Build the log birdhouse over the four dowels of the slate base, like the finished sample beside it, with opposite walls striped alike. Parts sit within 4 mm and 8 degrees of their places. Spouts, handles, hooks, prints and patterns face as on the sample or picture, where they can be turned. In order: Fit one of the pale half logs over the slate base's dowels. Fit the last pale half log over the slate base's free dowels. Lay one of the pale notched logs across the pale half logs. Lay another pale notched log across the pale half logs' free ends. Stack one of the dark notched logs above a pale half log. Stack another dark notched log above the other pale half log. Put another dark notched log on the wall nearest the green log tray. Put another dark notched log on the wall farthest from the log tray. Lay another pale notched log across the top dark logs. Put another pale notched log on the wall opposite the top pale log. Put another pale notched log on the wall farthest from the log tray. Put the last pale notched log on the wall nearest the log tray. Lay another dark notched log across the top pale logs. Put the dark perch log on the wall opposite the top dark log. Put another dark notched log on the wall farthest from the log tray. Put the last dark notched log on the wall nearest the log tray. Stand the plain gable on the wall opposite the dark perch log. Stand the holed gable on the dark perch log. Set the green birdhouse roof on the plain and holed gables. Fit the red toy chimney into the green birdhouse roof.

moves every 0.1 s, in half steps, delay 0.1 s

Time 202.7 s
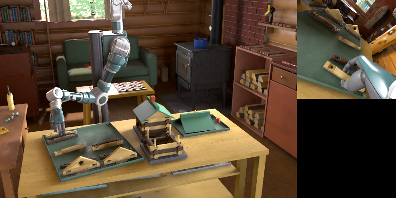C520 R376697662502600501529500404020t515529624i524564625m506564625r490540566l479539560e418670742

Rt500499500i500501500m500496500
R503498502t500501500i500499500m500501500
R504486501t501508498i500496499m500499499l500500499
R507472497500498500500t502514496i499493498m500497498r500500497l500500497
R510462492500494500500t502516495i499492498m500493497l501500497e484488473
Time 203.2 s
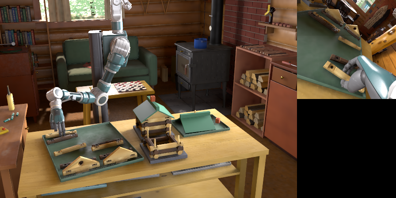C520 R377696661502600501529501404020t515529624i524563625m506564625r490540566l479539560e418670742

R514460485500490500500r500500497
R520466480500484500500t501514496r500500497l501501497
R525472476500480500500r500500497
R530478469498476499500i498492497
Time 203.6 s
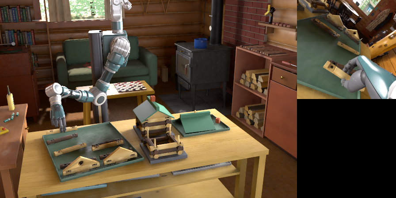C520 R380688657501600501538501407017t515531624i524563625m507563625r490540562l479539556e414667737

R537482462498472499500r500500497l500500498e473478464
R544486457500468500500e466472464
R548488455500464500500
R550488452500460500500t502514496r500501498l500501498
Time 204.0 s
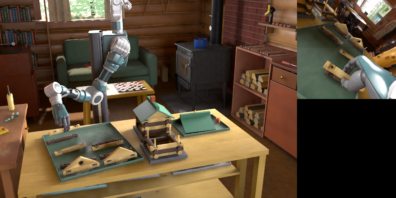C520 R386685650502600501554500416017t515531624i523563625m506563625r491540559l479540553e411664733

R552488453500460500500
R553488456498460499500
R554488461498460499500r499501499l500501499e487468444
R554488461500462500500e475458450
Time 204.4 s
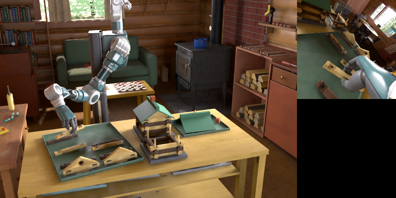C520 R396683640502600502576500435017t515531624i523563625m506563625r491540557l479541552e408659722

R554488464500462500500e469450452
R553488466498460499500r500502499e483454446
R554490468498460499500
R558490469500460500500
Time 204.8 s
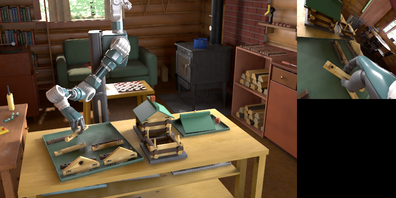C520 R407680631502600501591499459017t515531624i523563625m506563625r490541556l478542551e403652714

R559488472500462500500
R557486475500462500500
R557486478500460500500
R559488479499460502500
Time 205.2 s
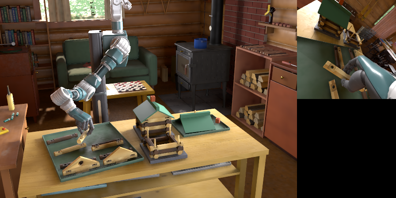C520 R418678624501600502599499486017t515531624i523563625m506563625r490543556l478542551e406646702

R560488482498460503500
R560488484498462503500
R559486486499462504500
R561488487499460504500
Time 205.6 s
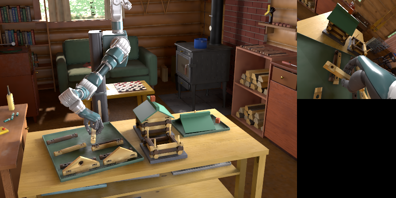C520 R430676619499600501599501515017t515531624i523563625m506563625r490543556l478542551e411641692

R561488490498460503500
R564488489498460503500
R565486488498460503500
R566486486498462503500
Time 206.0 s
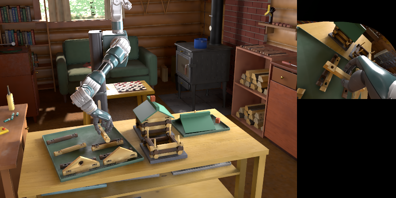C520 R442673616496600499590504543017t515531624i523563625m506563625r490543556l478542551e418635683

R567488489498462503500
R568488491496460502500
R566488493496460502500
R566486498496462502500
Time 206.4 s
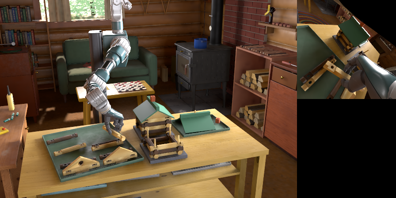C520 R456671612495600496574506566017t515531624i523563625m506563625r490543556l478542551e427629674

R568486499496462502500
R568488501497460501500e561454465
R567488503499460502500e564450468
R566488505500460500500
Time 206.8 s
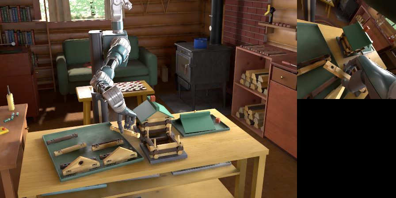C520 R471668610496600492549509586017t515531624i523563625m506563625r490543556l478542551e440621667

R568486509500462500500
R568486516500462500500e564456482
R566488524498460499500
R564488527498460499500
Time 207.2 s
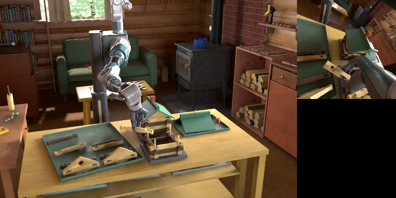C520 R486666611498600490523510597017t515531624i523563625m506563625r490543556l478542551e450614664

R565488533500462500500e553464489
R565488540500462500500e542462491
R561490549501462498500e532476495
R553494554506464499500e535486497
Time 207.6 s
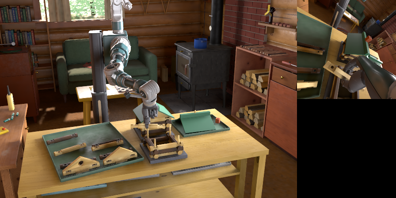C520 R498663615500599489499511599017t515531624i523563625m506563625r490543556l478542551e456610662

R544496553509470501500e538482496
R533504548511476502500
R524514544511482502500
R513524535511488502500
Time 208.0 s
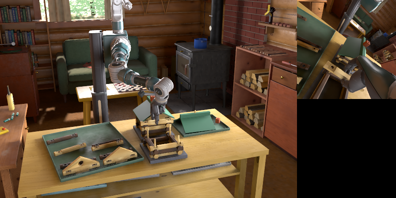C520 R508663624502600494476506597017t515531624i523563625m506563625r490543556l478542551e461607662

R504524519509494504500
R497514508
hold
hold
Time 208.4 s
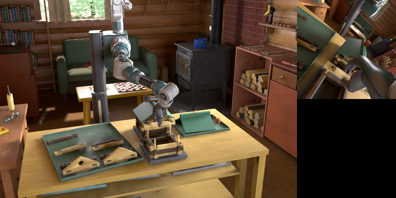C520 R511667627500600500471500596017t515531624i523563625m506563624r490543556l478542551e467603662

hold
hold
hold
R494502513504502501500
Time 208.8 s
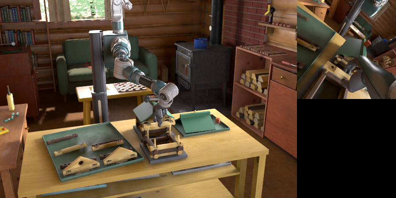C520 R510668627500600500471500596017t515531624i523563625m506563624r490543556l478542551e467603662

R492504512507502500500
R491500511506502499500e514492500
R490502512506502499500e511496502
R490504512
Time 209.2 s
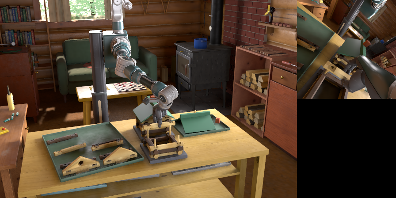C520 R510669627501600505472495596017t515531624i523563625m506563624r490543556l478542551e470600662

R492508512
R492510512
R492510512
hold
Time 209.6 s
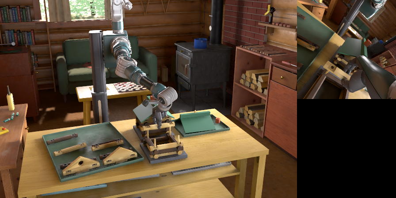C520 R510671628501600506472495596017t515531624i523563625m506563624r490543556l478542551e470602662

hold
hold
R492514512
R492530512
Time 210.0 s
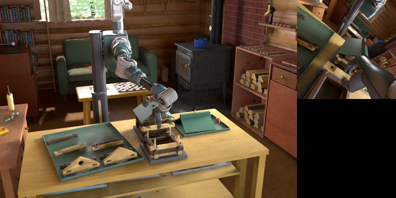C520 R510671628501600506472495596017t515531624i523563625m506563624r490543556l478542551e470603662

R492546512
R491550511
R491542511
R492528512
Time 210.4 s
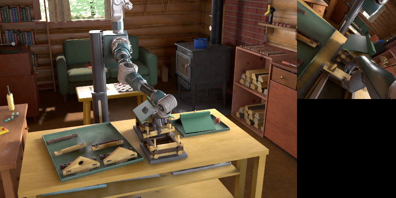C520 R510680628501600506472495596017t514530624i523562625m506563624r490543556l478542551e472610664

R492518512i500493498m499494498
R492510512
hold
hold
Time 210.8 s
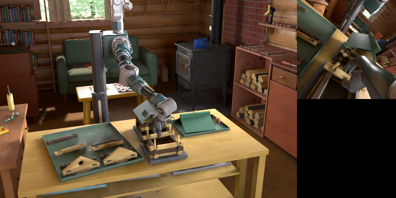C520 R510684628501600506472495596017t514530624i524562625m506563624r490543556l478542551e473613665

hold
R495500511t502507498i500497499m500497499
R496498509t501500500i499500500m500499500
Rt500499500i500501500m500501500
Rt500499500i500502500m500502500
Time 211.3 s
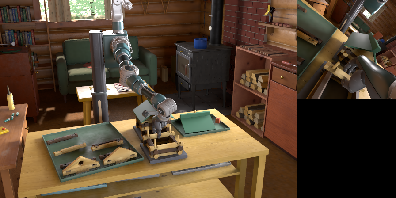C520 R510684628501600506472495596018t514529624i524563625m506563625r490543556l478542551e474614665

Rt500498500i500502500m500503500
R495496511i500502500
hold
Rt501499500i500502500m500501500r500498503l500499501
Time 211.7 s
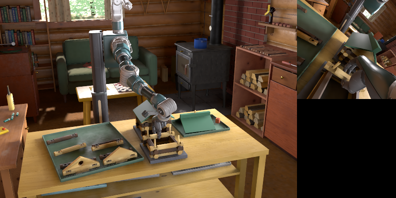C520 R509684628501600506472495596023t514527624i524565625m506566625r490543556l478542551e474614665

R495498511498502499500r500498506l500498505
Rm500501500r500499505l500499504
Ri500501500r500499503l500499503
Rr500500502l501498503
